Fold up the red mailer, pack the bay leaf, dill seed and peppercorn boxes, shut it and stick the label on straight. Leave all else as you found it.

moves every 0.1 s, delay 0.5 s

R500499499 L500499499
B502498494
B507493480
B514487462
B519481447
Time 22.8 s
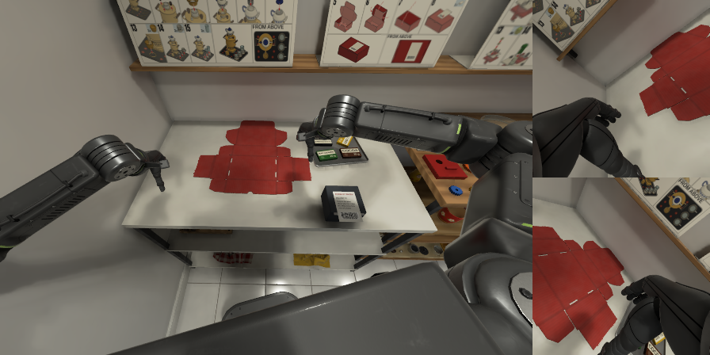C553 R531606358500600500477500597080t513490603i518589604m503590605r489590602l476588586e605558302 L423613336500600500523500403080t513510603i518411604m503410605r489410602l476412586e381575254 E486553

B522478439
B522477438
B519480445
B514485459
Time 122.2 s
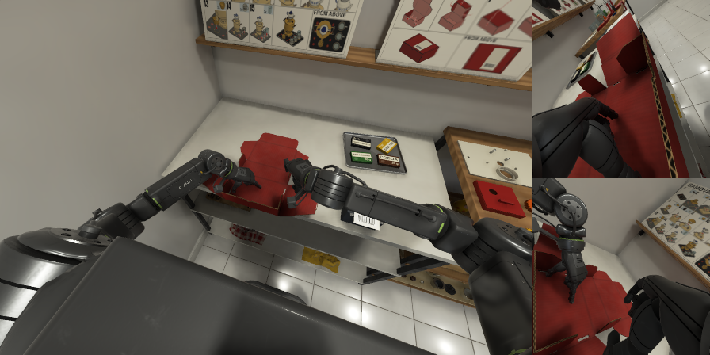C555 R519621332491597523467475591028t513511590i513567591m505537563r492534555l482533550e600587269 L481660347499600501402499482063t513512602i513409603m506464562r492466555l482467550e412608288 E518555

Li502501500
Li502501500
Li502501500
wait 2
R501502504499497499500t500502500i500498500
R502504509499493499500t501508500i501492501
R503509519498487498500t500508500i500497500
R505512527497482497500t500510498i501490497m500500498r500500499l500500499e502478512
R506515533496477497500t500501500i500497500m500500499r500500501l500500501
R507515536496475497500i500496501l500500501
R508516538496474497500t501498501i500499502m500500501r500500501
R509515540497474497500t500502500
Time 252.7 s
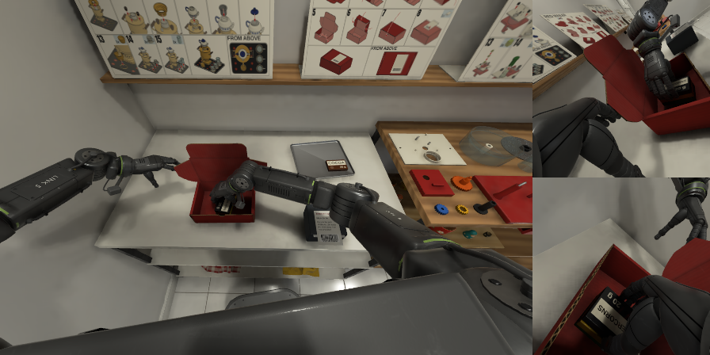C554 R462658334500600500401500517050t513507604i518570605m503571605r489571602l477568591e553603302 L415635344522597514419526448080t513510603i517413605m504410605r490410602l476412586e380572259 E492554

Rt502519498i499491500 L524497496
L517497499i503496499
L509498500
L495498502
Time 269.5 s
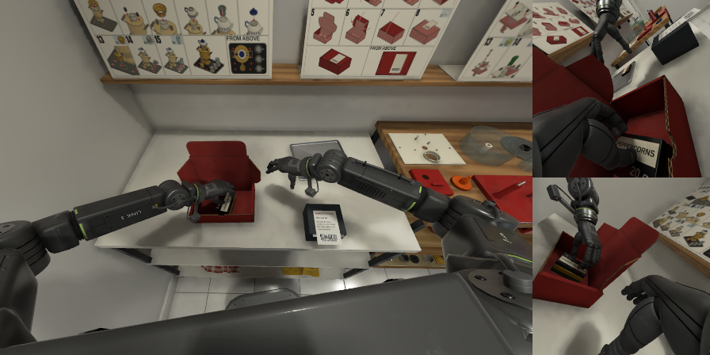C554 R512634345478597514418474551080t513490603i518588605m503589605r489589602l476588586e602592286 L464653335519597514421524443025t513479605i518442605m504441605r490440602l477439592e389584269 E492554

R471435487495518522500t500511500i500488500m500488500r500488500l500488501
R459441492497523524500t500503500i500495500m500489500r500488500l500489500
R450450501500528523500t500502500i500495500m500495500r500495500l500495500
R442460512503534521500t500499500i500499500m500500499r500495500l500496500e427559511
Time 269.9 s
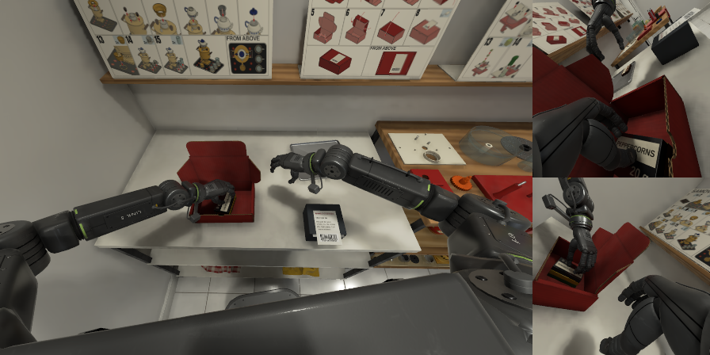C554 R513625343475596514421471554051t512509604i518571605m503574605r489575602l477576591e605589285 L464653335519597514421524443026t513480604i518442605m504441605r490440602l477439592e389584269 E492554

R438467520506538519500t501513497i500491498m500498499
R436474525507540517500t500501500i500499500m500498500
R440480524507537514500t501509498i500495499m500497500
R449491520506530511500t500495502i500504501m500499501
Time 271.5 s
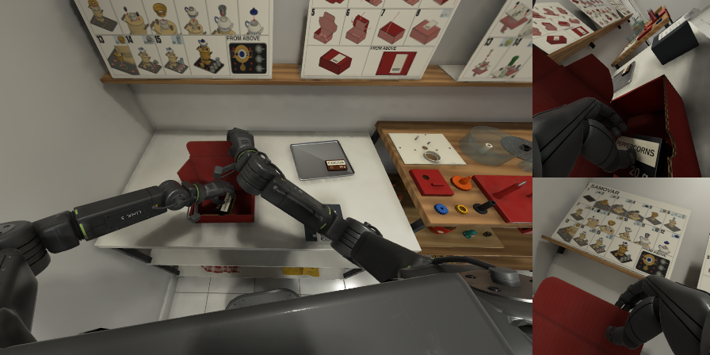C554 R473604354458574552499443582026t513520605i518559605m503559606r489559602l477561592e555618285 L464653335519597514421524443025t513479604i518442605m504441605r490440602l477439592e390584269 E492554

R500500499504500500500t500505500i500496500m500494500r500494500l500495500 Lt499510501
R501501499506500500500t500505500r500494500
R501501498508500500500t500504500i500496501m500494500r500494500l500495500
R501501498509500500500t500504500i500496500m500494500r500494500l500495500
R500501497510500501500t500504500i500495500m500494500r500494500l500494500 Lt499510500
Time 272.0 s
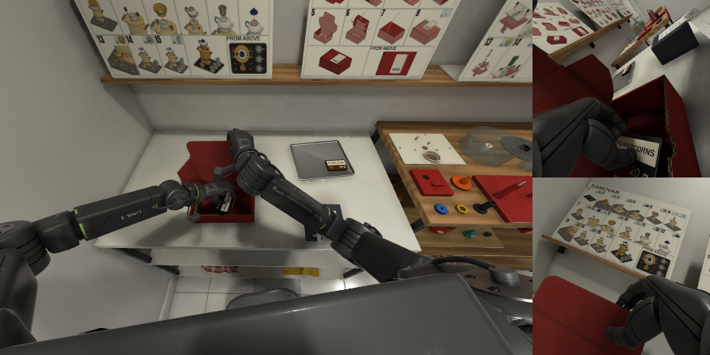C554 R473604354458574552499442582025t513521605i518558605m503559606r489559602l477560592e555618285 L464653335519597514421524443025t513479605i518442605m504441605r490440602l477439592e390584269 E492554

R500501497510500501500t500505500i500493500m500494500r500494500l500494500
R501501495510500500500t500505500m500494500r500494500l500494500
R501501493511500500500t500501499i500498499l500494500
R501502490511500500500t501514495i499491496m500497498
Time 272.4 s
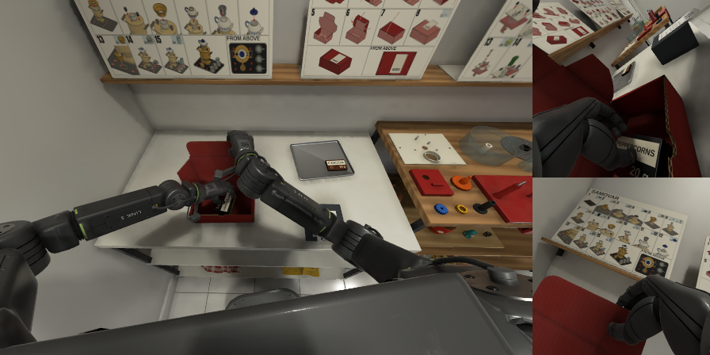C554 R473604354458570557499437577013t513526605i518554606m503551606r489551603l477554592e556619283 L464653335519597514421524443025t513479605i518442605m504441605r490440602l477439592e390584269 E492554

R500504486513500500500t502526487i499484493m500495496
R500505482514500500500t504533482i499481492m501493495
R501507480516500501500t503530483l501497499e507509478
R501510480519500501500t503528484i499482492m501492495r500499500l501496499e507509477
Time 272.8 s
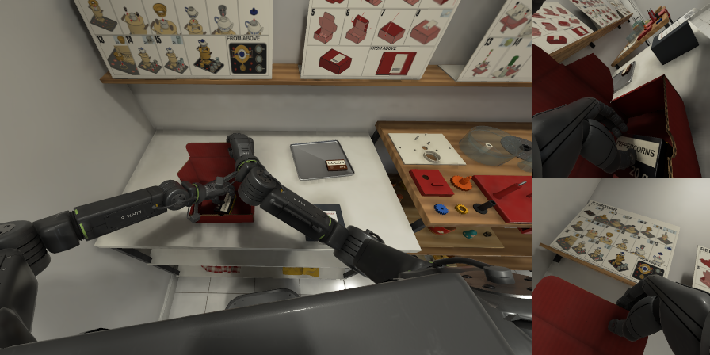C554 R473604353458564564500429570006t513529605i518551607m503544606r489544603l477547592e557620280 L464653335519597514421524443026t513480604i518442605m504441605r490440602l477439592e390584269 E492554

R501514481521500501500t502527485m500491495e508508478 Lt498509502
R501520482523500500500e507506480
R501525484525500500500t501526486e507503488
R500528489526500500500t501524486m501490494r501495497l502496498
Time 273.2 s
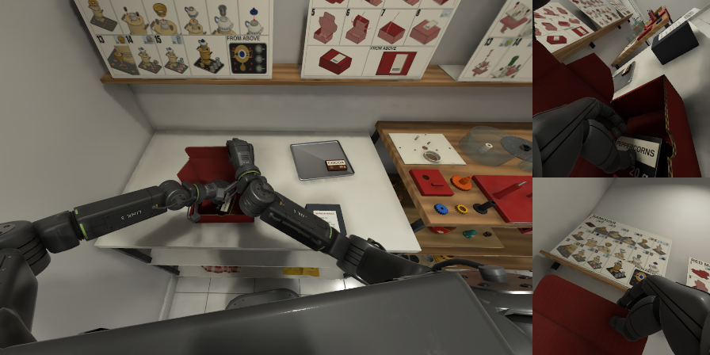C554 R473605349458555572499420560000t514534603i515548604m504544605r489543603l476545592e558623274 L464653335519597514421524443026t513480604i518442605m504441605r490440602l477439592e390584269 E492554

R500531494526500501500 Lt500510501
R500531499526499501500t500522488m500487493r502492496
R500530502526499501500
R500528504526499501500t500525486i500487494m498488494
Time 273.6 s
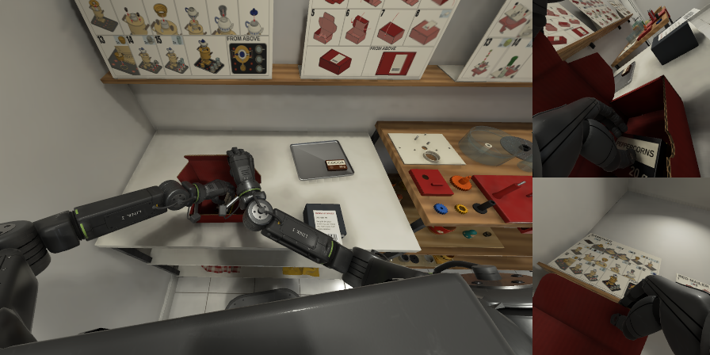C554 R473608344458536583500408540000t515537602i516548605m503545605r489543603l476545592e560625269 L464653336519597515421524443025t512479605i518442605m504441605r490440602l477439592e390585270 E492554

R500524505524499501500t501527485i500489495m501490495
R500517504517499501500t502528484i500491496l502497499
R500511502
hold
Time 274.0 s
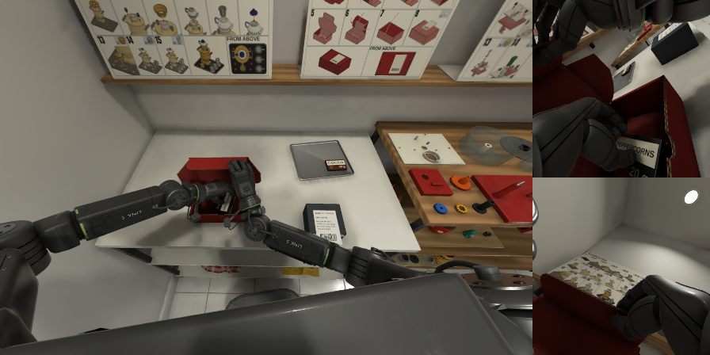C554 R473616342458512590499401513000t514534603i516544604m503544604r489545603l477544592e561624272 L464653336519597514421524443026t512480605i518442605m504441605r490440602l477439592e390584270 E492554

Rm498489494r501490495l501497499
hold
Lt500510500
hold
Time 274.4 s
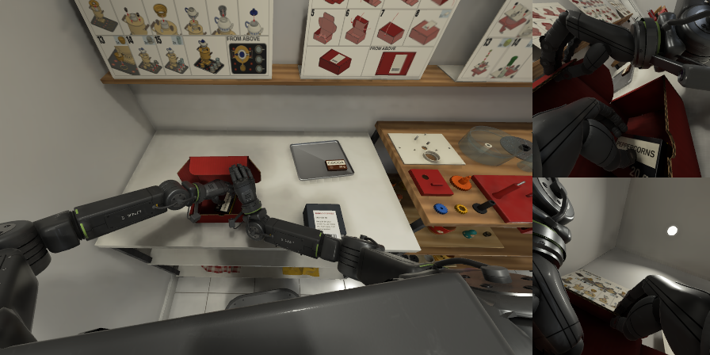C554 R473621343457492590499400491000t513533604i517543603m506545605r489546604l477544592e556622278 L464653336519597514421524443026t512480605i518442605m504441605r490440602l477439592e390584270 E492554

hold
Rt504528485i500492497r503489495 L500500500
Lt500509501
hold
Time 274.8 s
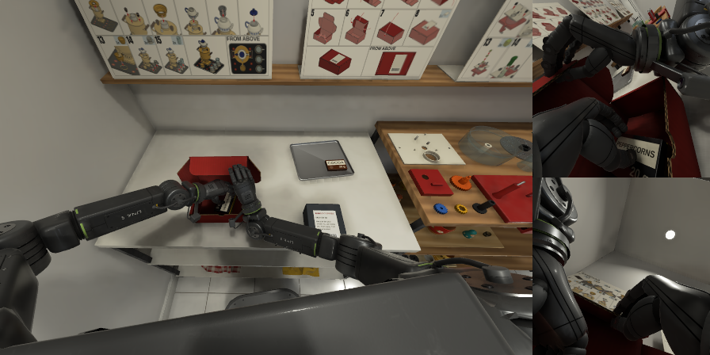C554 R473621343457491590499401489000t511533603i517543604m501546605r488546603l476544592e555622278 L464653336519597514421524443026t512480604i518442605m504441605r490440602l477439592e390584270 E492554

Lt500507501
Lt500505501
L500500500
Lt499503501
Lt499502501
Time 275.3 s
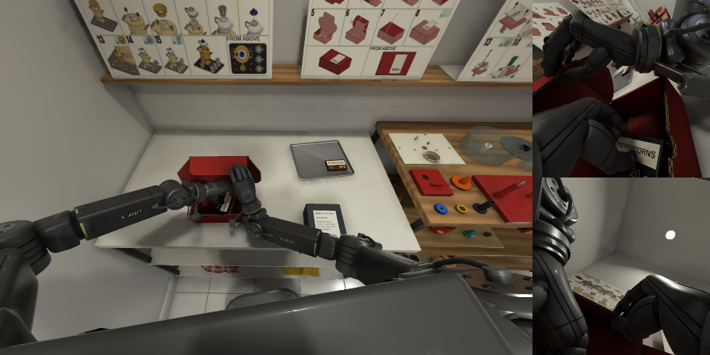C554 R473621343457491590499401489000t511533603i517543604m501546605r489546603l476544592e556622278 L464653336519597514421524443029t513483604i518442605m504441605r490440602l477439592e390584270 E492554

Lt499501501
Rt504526486i500493496r502491496 Lt499502501i500498501m500498500r500499500l500499500
R501499500494500501500t502514494i500497498m502494497r501495498l501498499 Lt499508500i500493501m500493500r500493500l500493500
R501494498487500501500t500499500i500501500m500501500r499500500l500501500 L501501499t499516499i500487500m500487500r500488500l500488500
R501486497480500501500r500501500 Lt499524498i500484500m500484500r500486500l500485499
R501479496476500501500t500499500i500502500m499502500r500502500l499502500 Lt499531496i500482500m500482500r500483500l500485496
R501474497474500501500t500499500i500502500m499502500r500502500l499502500 Lt499535492i500485500m500482500r500483500l500486495
R501472498474500500500t500497500i500503500m499504500r500503500l500503500 Lt500531489i500489499m500486499l500492496
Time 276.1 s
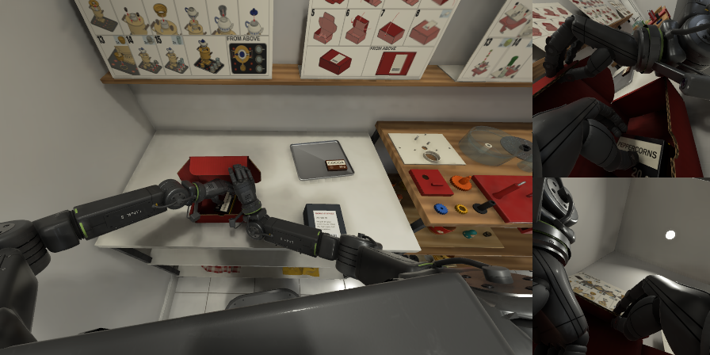C554 R473621343457491590499401490000t512533604i517543604m501546605r489546603l476544592e556622278 L464652336519597514421524443032t513484605i518439606m504439605r490439602l477437592e390584270 E492554

R501472495477499500500t500491500i500510501m499509500r499512500l502513500 Lt500522489i500493498r500492499
R501473489481499500500t501486501i500518501m501511500r500513499l501514500 Lt501510494r500495500l499495497
R501476484485499501500t501482501i500522501m502515500r500517499l500516500 Lt502502498m500499500r500497500
R502479482487500500500t501481500i500520500m502514500r500515499l500519499 Lt500489506
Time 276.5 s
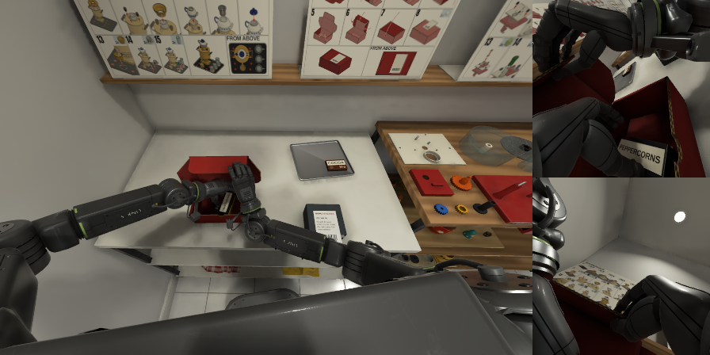C554 R473617342458511590500401512003t512531604i517546604m501548605r489549604l475547592e560624272 L464652336519597514421524443076t512507604i518418606m504418606r490419603l477419590e389584269 E492554

R505482482484500499500t500481500i500517500m502519500r501517499l500516499 Lt500485508
R510482483478500497500t500481500i500516500m501520500r501518499l501515497 Lt499485508
R517484486471498493500t500482499i501514499m501520500r501518500l501511495 L500494497t500489505
R525486491467495490500l500511495e514493521 L498486494t500495502
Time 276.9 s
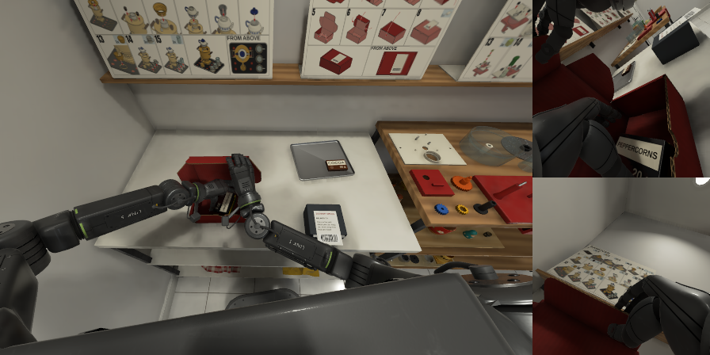C554 R473609340457532585499406535030t512519605i517563605m501560605r488562603l476561592e561626264 L464653335519597514421524443080t513528594i518413605m504410605r489410602l477415587e390584269 E492554

R532492495469486486500i500504499r500506500l500507497 L491473487
R539496500474475484500l499506497 L480460479501501499500
R544499504481466484500 L465453471501502498500t500501500
R548500507486461486500 L451453464502502497500
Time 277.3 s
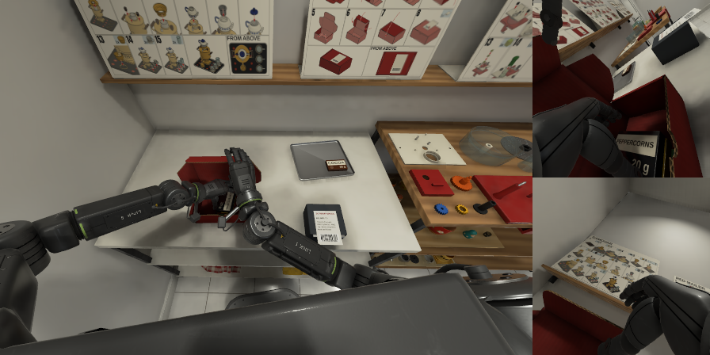C554 R476605335459550576498416554077t512495605i517586605m503583606r489584602l477580590e560627259 L464652335519597514421524443080t512512603i518414605m504410605r489410602l477414587e390584269 E492554

R545503511493460490500 L438459465503503495500
R539508516501461496500 L428465473505503492500
R530511520507467502500 L429470484506504490500
R522513521511474506500 L436475494507504489500
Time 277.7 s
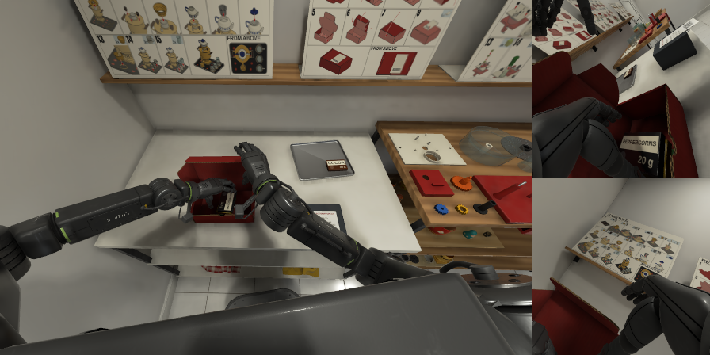C554 R486604334456575550474437573080t513490603i517589604m503589605r489590602l476588586e575620272 L459643330520597515421525444080t513510603i518413605m504410605r490410602l477414587e383579262 E492554

R515513521512480508500 L445480501507504489500
R510515520512484508500 L451483504507503490500
R507516520511488507500e499441538 L457482512507504488500
R504517519509491506500e490457534 L464479524508506485500
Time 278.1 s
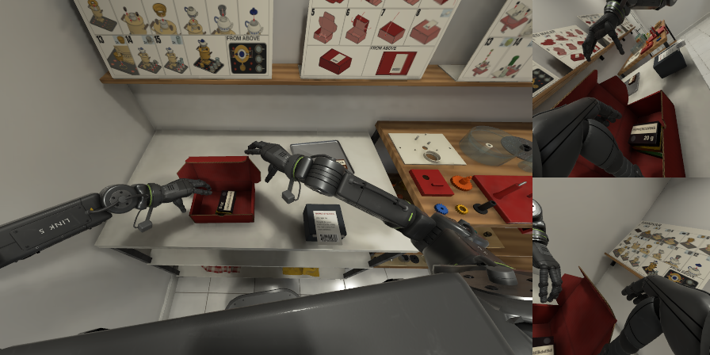C554 R496607337448581527440443555080t513490603i517589604m503589605r489590602l476588586e600597282 L439631322526595518421532447080t513511603i518413605m504410605r490410602l477414587e374570244 E492554

R502514514506493504500e488473525 L481476540509509481500
Re491487515 L501474555510511478500
L514477557509511479500
L519481550507509482500
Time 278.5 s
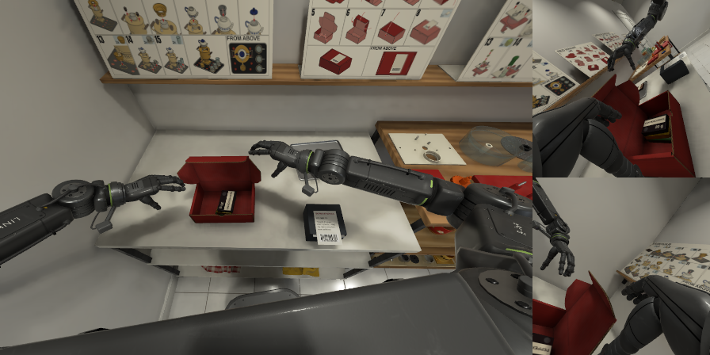C554 R498611342436573524435432534080t513490603i517589604m503589605r489590602l476588586e606579291 L423625322537590523423544453080t513511603i518413605m504410605r490410602l477414587e372568237 E492554

R501500499 L516487534505506488500
L511492518
hold
hold
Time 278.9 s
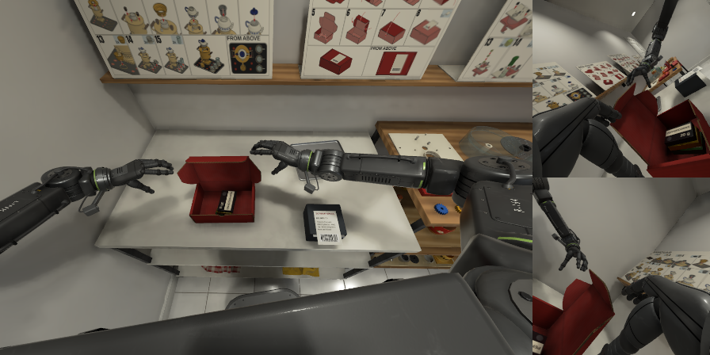C554 R499614346432569524436428527080t513490603i517589604m503589605r489590602l476588586e603573297 L421618337558577525431563466080t513511603i518413605m504410605r490410602l477414587e378577249 E492554

hold
hold
hold
hold
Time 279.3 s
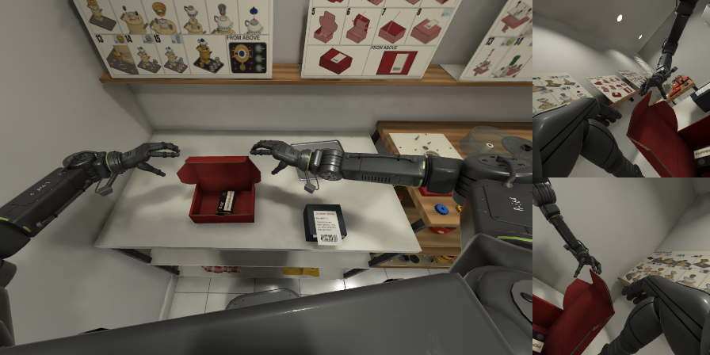C554 R498614346432569524436428527080t513490603i517589604m503589605r489590602l476588586e603573296 L425614345567570525436572472080t513511603i518413605m504410605r490410602l477414587e383582259 E492554

hold
hold
hold
hold
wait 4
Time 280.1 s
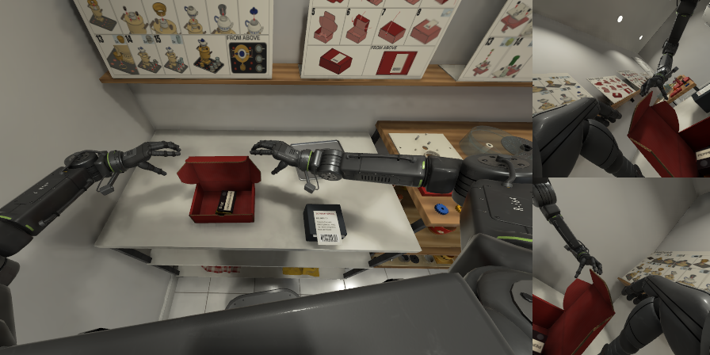C554 R498614346432569524436428527080t513490603i517589604m503589605r489590602l476588586e603573297 L425614345567570525436572472080t513511603i518413605m504410605r490410602l477414587e383582259 E492554

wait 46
R494500499502500498500 L507499499502500502500
R487500498504500496500 L514500498504500504500
R475500497508500494500 L525500497507500506500
R466500496511500492500 L534500497510500508500
R463501496512501492500 L537500497512500508500
R465501496513501492500 L536500497513500508500
R470500497512501493500 L532500498512499507500
R474500498512501494500 L529501498512499506500
R478502496513501495500 L524502496513500506500
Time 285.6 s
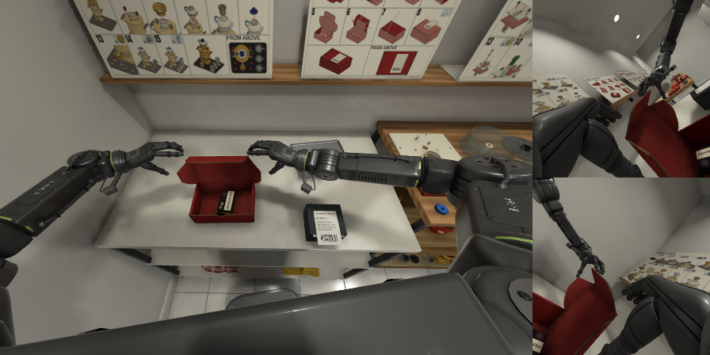C554 R494614346435571527433430523080t513490603i517589604m503589605r489590602l476588586e600578297 L429615345564571528433570475080t513511603i518413605m504410605r490410602l477414587e382582258 E492554

R482505493515500496500 L520504493515500505500
R488508487517500497500t501502501 L514508487517501505500t501498501
R493511481519499497500 L509511481519501503500
R497514476520498499500t501503501 L505514476519502502500t501497501i501497499
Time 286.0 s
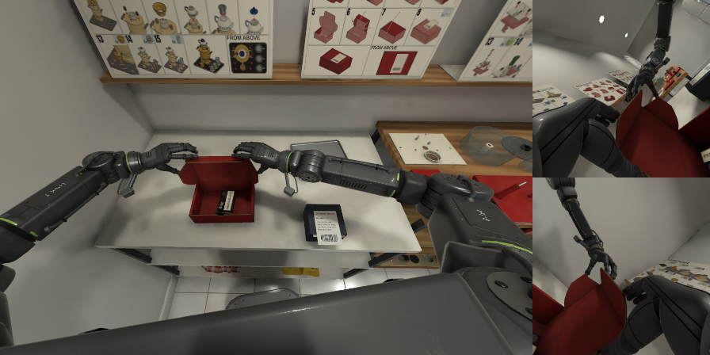C554 R483615345441572536427434515080t512489603i517589604m503589605r489590602l476588586e593591296 L439615345558572538427567483080t512512603i518413605m504410605r490410602l477414587e382583257 E492554

R500516474520497500500 L503516474519503501500t501497501i501497499
R501517474519497500500t501503501 L502518474519504500500t501497501i501497499
R501519475518496500500t502503501 L501519475519504500500t501497501i501498499
R501520476518496500500 L501521476518504501500t502497501
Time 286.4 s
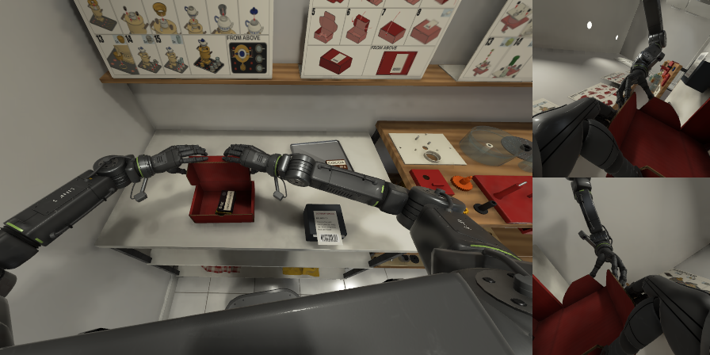C554 R478616344445569547424436504080t512487602i517589604m503589605r489590602l476588586e588600292 L445617343554569549424564494080t512512603i517413605m504410605r490410602l477414587e382585253 E492554

R500522477518496500500t502503501 L501522477518504501500
R500523478519496499500i501499501 L501523478519505502500
R501524480520496498500 L501525480519505502500e509515489
R501526483521495498500 L501526483521506503500e511516493
